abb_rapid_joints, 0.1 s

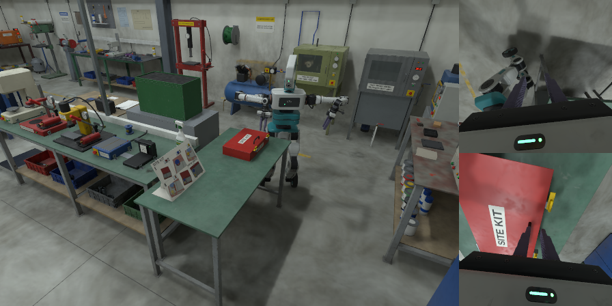R joints 119 58 -105 117 -89 88 83, 459 -278 177, 28 -10 -96, 43 90 3, 26. L joints 95 86 -82 120 -67 94 -63, 329 323 150, -5 -29 -95, 99 -17 0, 50. Torso joints 323. Base. Camera 2701 -497 1219, -87 -3 -50, -3 100 0
T_ROB_R: MoveAbsJ [118.8,58.1,-105.2,117.3,-89.1,88.2,83.3], vmax, fine, tool0;
T_ROB_R: g_MoveTo 25.9;
T_ROB_L: MoveAbsJ [95.3,86.3,-81.5,120.3,-67.0,94.0,-62.7], vmax, fine, tool0;
T_ROB_L: g_MoveTo 49.9;
Set_torso [322.7];
Set_base [0.0,0.0,0.0];

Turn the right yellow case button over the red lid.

T_ROB_R: MoveAbsJ [117.0,55.3,-104.0,117.0,-81.2,87.8,85.5], vmax, fine, tool0;
T_ROB_L: MoveAbsJ [95.3,86.2,-81.5,120.2,-67.0,94.1,-62.7], vmax, fine, tool0;
Set_base [-0.1,0.0,0.0];
